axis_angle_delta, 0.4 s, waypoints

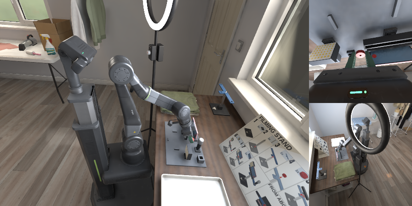R 407 -74 59, 41 -13 -90, 32 95 0, 29. Base. Camera 32 -608 743, 19 79 -59, 98 -19 6

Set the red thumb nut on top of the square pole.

position: -0.2 0.0 10.8; rotation: 0.12 0.89 -0.43 0.1; gripper: 0.0
base: 0.0 0.0 0.0
